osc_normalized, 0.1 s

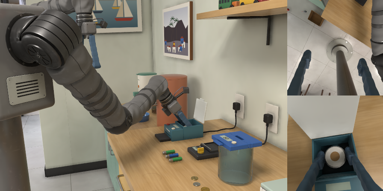R 727 -283 37, 44 -39 -81, -67 -74 0, 54. L 416 11 352, 0 0 -100, -35 -94 0, 124. Camera -421 -788 457, 82 53 -21, 54 -84 -4

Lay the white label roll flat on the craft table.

[0.000, 0.005, 0.084, 0.000, 0.000, 0.000, 0.23, 0.000, 0.000, 0.000, 0.000, 0.000, 0.000, -1.00]
